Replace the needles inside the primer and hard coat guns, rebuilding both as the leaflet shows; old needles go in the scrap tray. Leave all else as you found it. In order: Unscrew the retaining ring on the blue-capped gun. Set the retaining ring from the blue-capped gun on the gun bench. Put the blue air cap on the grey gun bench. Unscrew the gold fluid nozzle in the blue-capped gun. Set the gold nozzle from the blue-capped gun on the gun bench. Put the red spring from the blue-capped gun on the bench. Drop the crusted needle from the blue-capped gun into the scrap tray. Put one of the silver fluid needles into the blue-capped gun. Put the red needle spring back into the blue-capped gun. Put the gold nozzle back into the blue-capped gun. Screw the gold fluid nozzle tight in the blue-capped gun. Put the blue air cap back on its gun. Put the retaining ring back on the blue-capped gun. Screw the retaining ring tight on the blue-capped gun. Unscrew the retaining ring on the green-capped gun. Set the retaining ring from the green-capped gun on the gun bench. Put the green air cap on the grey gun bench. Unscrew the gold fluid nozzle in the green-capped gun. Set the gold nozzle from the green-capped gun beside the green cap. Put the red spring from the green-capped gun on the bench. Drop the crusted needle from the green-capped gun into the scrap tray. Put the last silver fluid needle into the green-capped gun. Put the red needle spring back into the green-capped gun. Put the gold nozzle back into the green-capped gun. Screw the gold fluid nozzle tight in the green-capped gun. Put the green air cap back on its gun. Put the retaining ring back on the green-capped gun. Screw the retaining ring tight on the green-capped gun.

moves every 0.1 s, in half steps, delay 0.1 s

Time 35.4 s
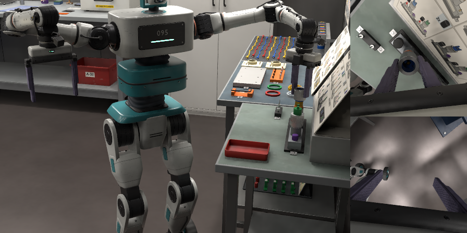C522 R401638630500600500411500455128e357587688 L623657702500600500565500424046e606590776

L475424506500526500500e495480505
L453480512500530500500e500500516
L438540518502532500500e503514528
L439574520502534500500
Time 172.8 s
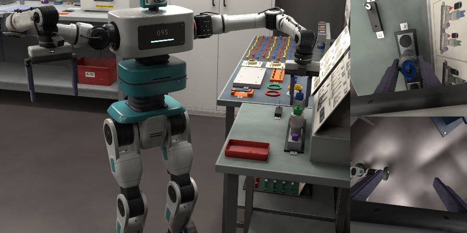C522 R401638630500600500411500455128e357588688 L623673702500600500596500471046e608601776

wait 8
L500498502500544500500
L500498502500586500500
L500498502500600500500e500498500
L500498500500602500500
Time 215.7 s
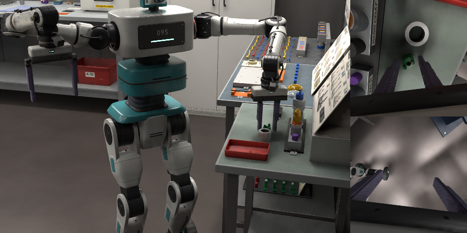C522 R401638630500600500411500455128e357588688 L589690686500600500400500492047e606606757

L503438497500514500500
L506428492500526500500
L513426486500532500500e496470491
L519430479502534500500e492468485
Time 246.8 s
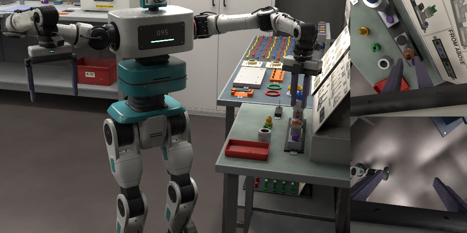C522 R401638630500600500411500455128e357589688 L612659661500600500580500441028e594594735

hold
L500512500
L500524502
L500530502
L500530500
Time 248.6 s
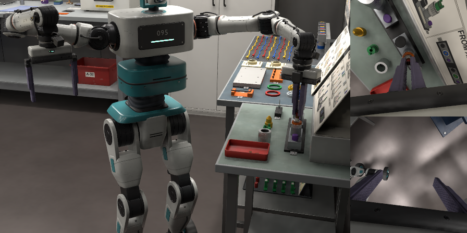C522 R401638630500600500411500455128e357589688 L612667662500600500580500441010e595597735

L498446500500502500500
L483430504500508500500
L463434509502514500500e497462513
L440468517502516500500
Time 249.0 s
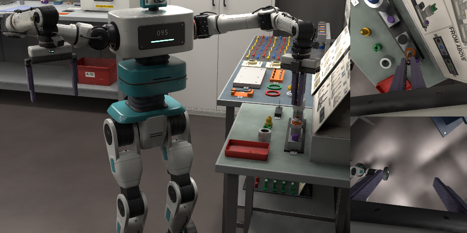C522 R401638630500600500411500455128e357589688 L608654663501600500577499436010e595591737

L421506522500516500500
L417536523500518502500
L419550523500518502500
L425560521500518502500
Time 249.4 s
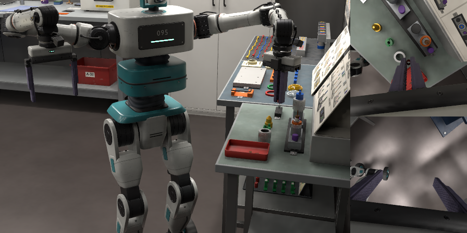C522 R401638630500600500411500455128e357589688 L591659668501600500568499427010e598591742

L429566520500518502500e504514501
L435572519500518502500
L438574518500518502500
L444580516500516502500
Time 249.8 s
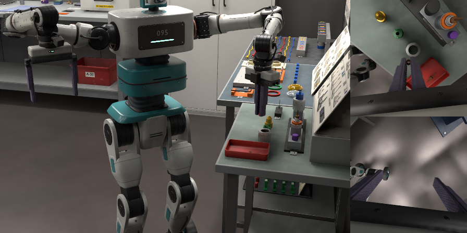C522 R401638630500600500411500455128e357589688 L576675672501600500557500418010e599596742

L453582512500516500500
L467580508500516500500
L479572505500514500500
L490552502e499520494
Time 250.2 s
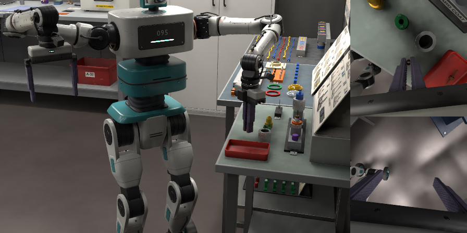C522 R401638630500600500411500455128e357589688 L568692674501600501547500412010e598604739

L498530500498502500500e500508498
L500514500
hold
hold
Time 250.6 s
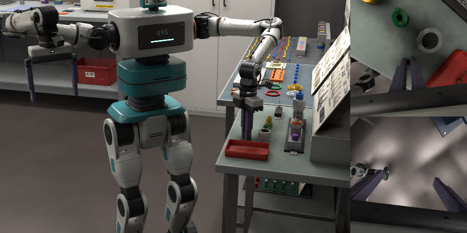C522 R401638630500600500411500455128e357589688 L568696674501600499546499411010e598605739

hold
L500502500500500502518
hold
hold
hold
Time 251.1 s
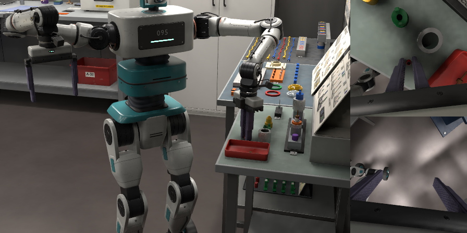C522 R401638630500600500411500455128e357589688 L568696674500600500546500411028e598605739

hold
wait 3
L500486500
L502470500500498498500
L510442498500492498500
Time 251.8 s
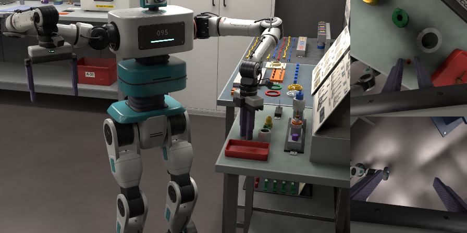C522 R401638630500600500411500455128e357588688 L568693674500600499547499412028e599604739

L521422495500484500500
L538414488500480502500
L556418484502478501500e501466512
L569428480502478500500e497468505
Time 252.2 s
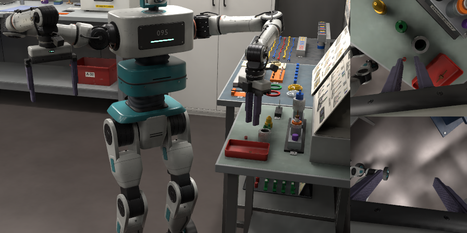C522 R401638630500600500411500455128e357588688 L576675672500600500559500419028e599597742

L577438478500478500500e496476501
L583448477500478500500
L589454475500480498500
L591460475500480498500
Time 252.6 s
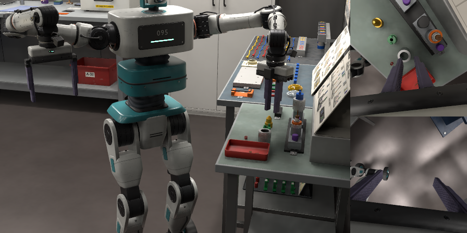C522 R401638630500600500411500455128e357589688 L594663667500600500571500430028e598593742

L590468473500480498500
L575484477500482498500
L556498484501486498500
L531502492
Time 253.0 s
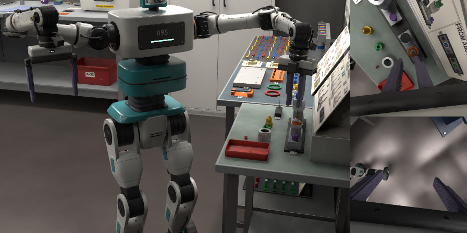C522 R401638630500600500411500455128e357589688 L610659662500600500580500440028e595594735

hold
hold
hold
L502512500
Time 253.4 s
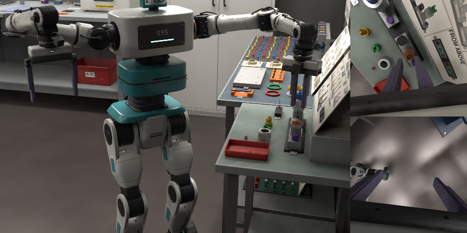C522 R401638630500600500411500455128e357589688 L611659662500600500580500440028e594594735

L502524500498500500500
L500538500
L500544498
L500536500
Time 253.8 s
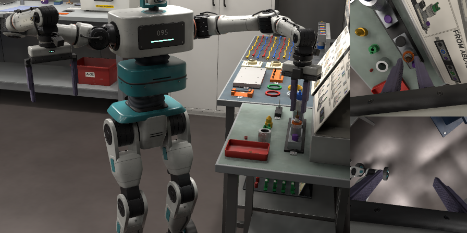C522 R401638630500600500411500455128e357589688 L612666661500600500580500440028e595597735

L500522500e500500500
Le500496498
hold
hold
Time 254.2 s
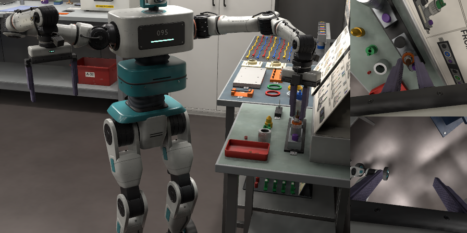C522 R401638630500600500411500455128e357588688 L612669661500600500580500440028e595598735

L500502500500500500472
hold
L500500500
hold
hold
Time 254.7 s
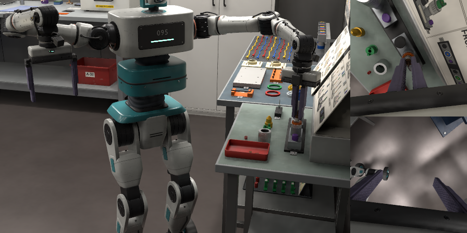C522 R401638630500600500411500455128e357588688 L612669661500600500580500440012e595598735

hold
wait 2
L500486500
L500470500
L500458500
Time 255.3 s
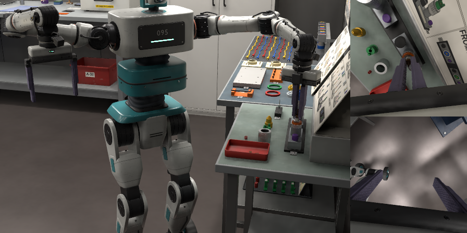C522 R401638630500600500411500455128e357588688 L612666661500600499580499440012e595597735

L496456499
L468474489492506508500
L439496480481512515500
L426516476476514520500e524514537
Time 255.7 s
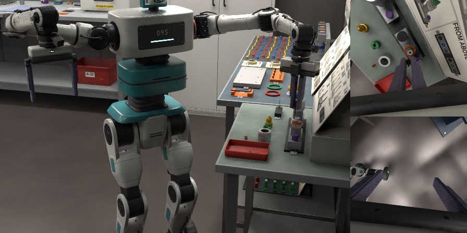C522 R401638630500600500411500455128e357589688 L605660659495600493578499437012e597595738

L421526475475516523500e521518536
L421532475477516522500
L423532474477516524500
L424532476477516524500
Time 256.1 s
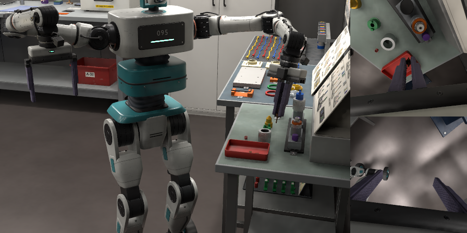C522 R401638630500600500411500455128e357589688 L588667654477595478570500428012e601601744

L424532478477516524500
L422532479478514526500
L424532478480514526500
L424532478480516526500
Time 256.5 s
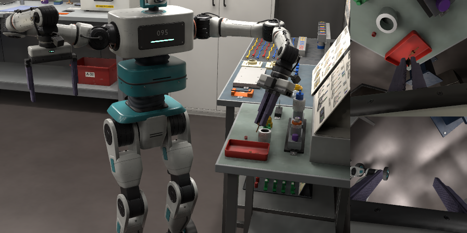C522 R401638630500600500411500455128e357589688 L571674649457584467561500421012e602611746

L427532479482516525500e494544491
L436528483485514522500
L449522486488510518500
L471512493492504510500
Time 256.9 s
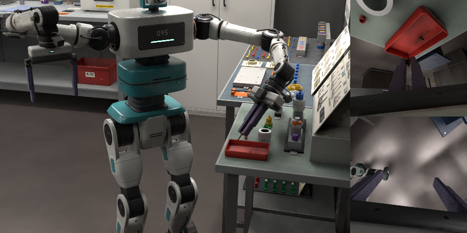C522 R401638630500600500411500455128e357589688 L557680645440571463552500415012e600620744

L491504498
hold
hold
L500512500500502502500
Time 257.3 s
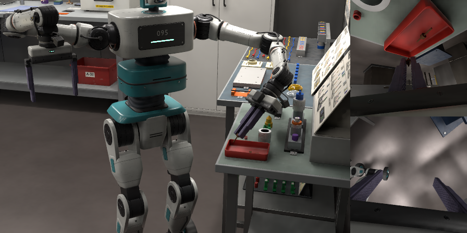C522 R401638630500600500411500455128e357589688 L556680645439570462552499415012e600621744

L499524502
L498536500
L500542500
L500534500
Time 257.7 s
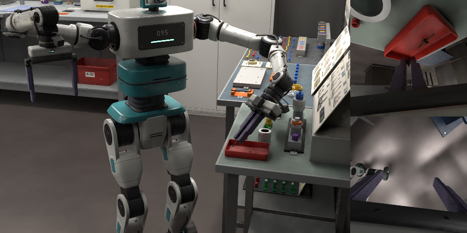C522 R401638630500600500411500455128e357589688 L556687645438569463551500414012e599625743

L500520500
L500510500
hold
hold
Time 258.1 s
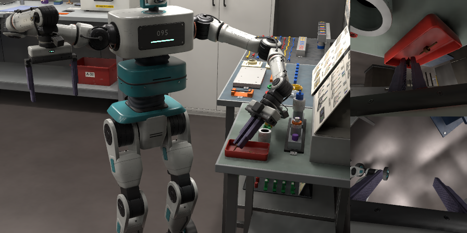C522 R401638630500600500411500455128e357589688 L556690645438569463552500414012e598627743

hold
L500500500500500500516
hold
hold
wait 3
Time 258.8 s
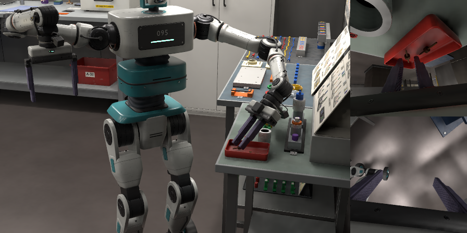C522 R401638630500600500411500455128e357589688 L556690645438569463552500414028e598627743

hold
hold
hold
hold
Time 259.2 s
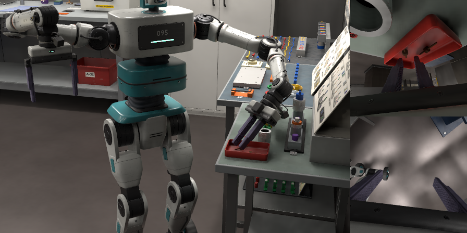C522 R401638630500600500411500455128e357589688 L556690645438569463552500414028e598627743

hold
hold
hold
hold
hold
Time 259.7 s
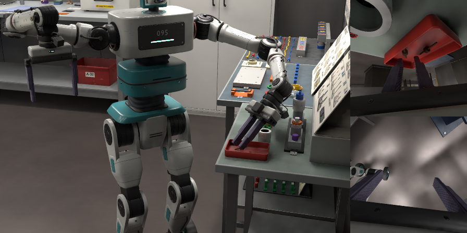C522 R401638630500600500411500455128e357589688 L556690645438569463552500414028e598627743

hold
hold
hold
hold
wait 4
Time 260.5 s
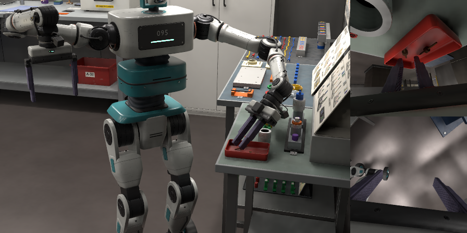C522 R401638630500600500411500455128e357589688 L556690645438569463552500414028e598627743

hold
hold
L500476500
L503454505501500498500
L521456534504496493500
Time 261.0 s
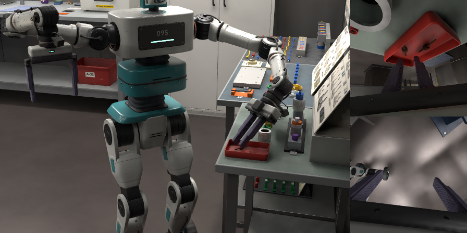C522 R401638630500600500411500455128e357589688 L556685645439570463552500414028e600624744

L540472566509492485500e533456564
L551484586512490482500e533450574
L554490591512490482500
L555494593514490484500
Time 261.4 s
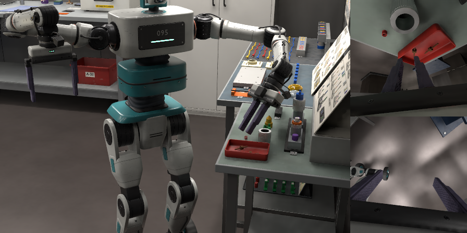C522 R401638630500600500411500455128e357589688 L566681662451579464558499418028e606615760

L555494595514490484500
L556498597516490481500
L556498597516490481500
L557496595516490483500
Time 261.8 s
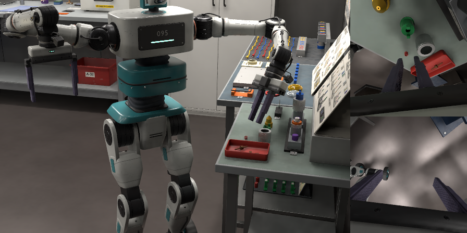C522 R401638630500600500411500455128e357589688 L578680683465588469564499424028e608610778

L557498595517490485500
L556498597516490483500
L556498597516490483500
L556498597517490485500
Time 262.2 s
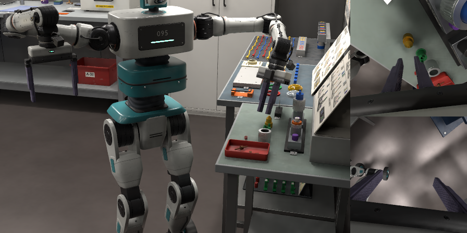C522 R401638630500600500411500455128e357589688 L591679704478595477571499429028e606609794

L556500597519490485500
L556498597519490485500
L558498597519490485500
L558498599519490485500
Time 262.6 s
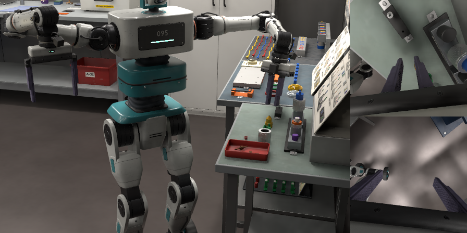C522 R401638630500600500411500455128e357589688 L603679725490599488576499435028e602609808

L553498596519490487500
L543498580516492490500
L534500560512494491500
L519500532
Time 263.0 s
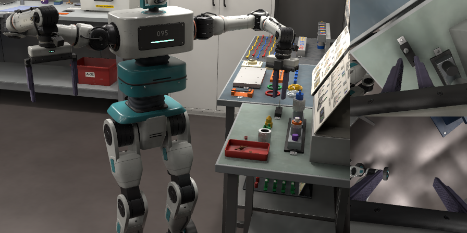C522 R401638630500600500411500455128e357589688 L613678742499600498580500440028e597610817

hold
L502500500502500500500
hold
hold
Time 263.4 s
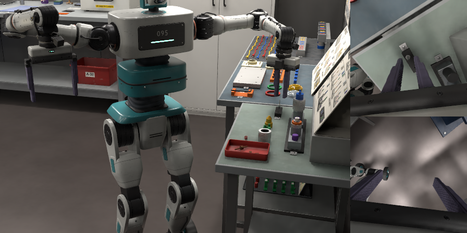C522 R401638630500600500411500455128e357589688 L613678744500600500580500440028e597610817

hold
L499512502
L499524502
L498536500
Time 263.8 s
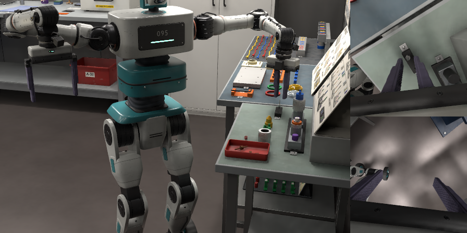C522 R401638630500600500411500455128e357589688 L613681744500600500580500440028e597610817

L498544500
L500536500
L500520500
L500508500
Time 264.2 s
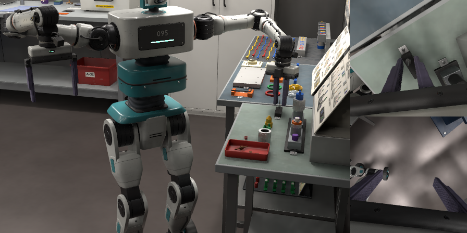C522 R401638630500600500411500455128e357589688 L613688744500600500580500440028e598610817

hold
hold
L500500500500500500472
hold
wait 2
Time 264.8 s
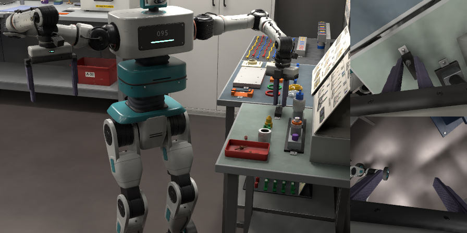C522 R401638630500600500411500455128e357589688 L613689744500600500580500440013e598610817

hold
hold
L500490500
L500478500
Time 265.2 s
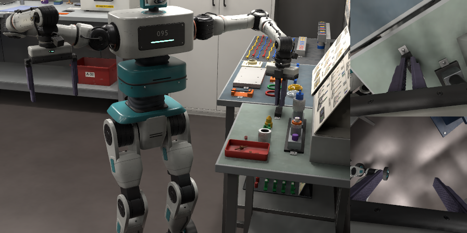C522 R401638630500600500411500455128e357589688 L613688744500600500580500440012e597609817

L500466500
L499460494
L492456467
L484456436
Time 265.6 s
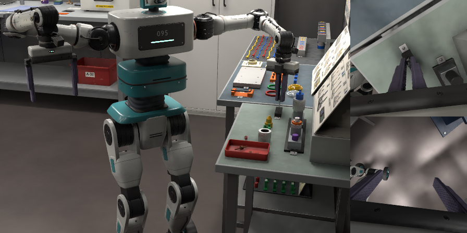C522 R401638630500600500411500455128e357589688 L613681743500600500580500440012e598609815

L482462414
Re498500500 L484466403e536484408
L486470398
L490470397
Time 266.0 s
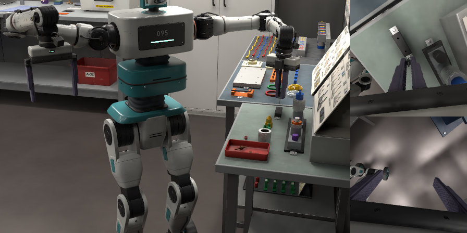C522 R401638630500600500411500455128e357588688 L609672724500600501580500440012e606606795

L491476399
L497474398
L499476397e501482397
L502476396e493480399
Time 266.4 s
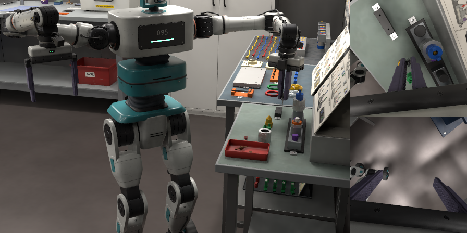C522 R401638630500600500411500455128e357588688 L608667701500600501580501440012e608603773

L504476396e485482401
L509478397e477484401
L513478396
L516480399
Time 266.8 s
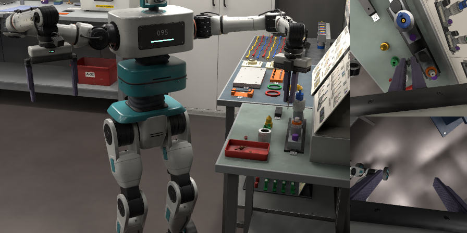C522 R401638630500600500411500455128e357589688 L609661678499600501580501440012e603600749

L514484416
L513490439
L511494468
hold
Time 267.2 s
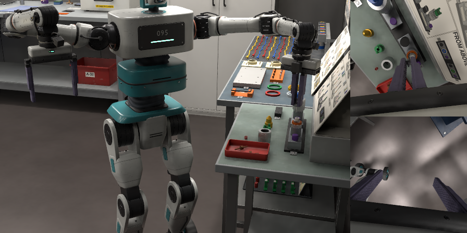C522 R401638630500600500411500455128e357589688 L611658662500600501580501440012e595599734

hold
hold
hold
L502510500
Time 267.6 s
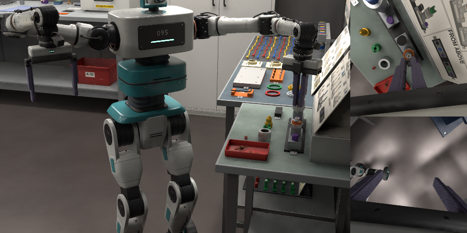C522 R401638630500600500411500455128e357589688 L611658662500600500580500440012e595599735

L504520499500498500500
L504526499
L500526500
L498526500
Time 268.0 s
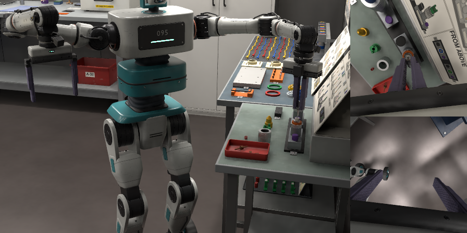C522 R401638630500600500411500455128e357589688 L612662662500600500581500441012e596601735

L500526500
L500526500
L500522500
L500512500
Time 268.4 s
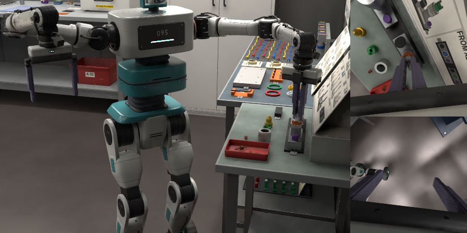C522 R401638630500600500411500455128e357589688 L612668662500600500581500441012e596604735

hold
hold
L500500500500500500516
hold
hold
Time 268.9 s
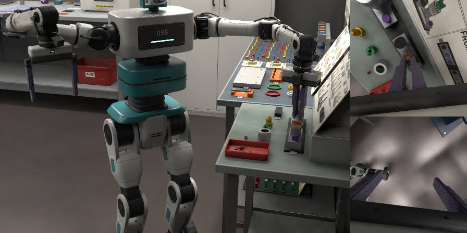C522 R401638630500600500411500455128e357589688 L612669662500600500581500441012e596604735

hold
hold
hold
L500488500
L500476500
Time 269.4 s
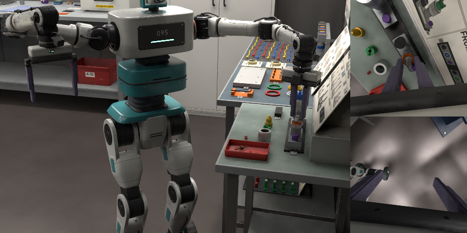C522 R401638630500600500411500455128e357589688 L612669662500600500581500441028e596604735

L500462498e495474497
L496456501500502500500
L477456506500508500500
L452464514500516502500
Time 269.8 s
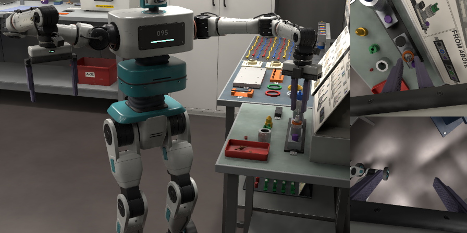C522 R401638630500600500411500455128e357589688 L611661662500600500580500440028e596599736

L433490519500520502500
L421522522500520500500
L419542523502522500500
L421548522502522501500
